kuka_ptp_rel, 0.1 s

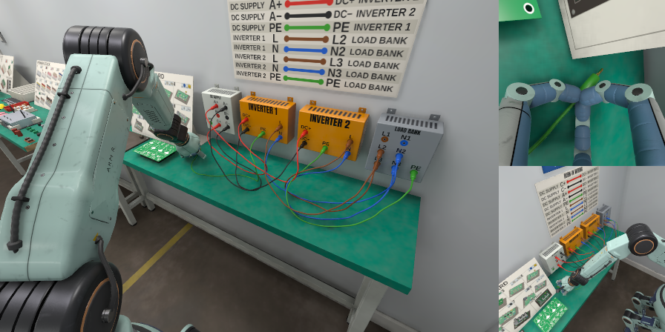R joints -36 41 91 -82 14 150, 556 382 7, 57 22 -79, 68 -66 31, 0, tips 0 -10 132, 5 2 129, -8 6 133. Torso joints 189. Camera -2 -275 519, 66 47 -58, 55 -84 -6

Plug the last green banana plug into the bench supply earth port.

PTP_REL {A1 -0.12, A2 -0.48, A3 0.24, A4 0.91, A5 0.13, A6 -0.86}
GRIP(0.0)
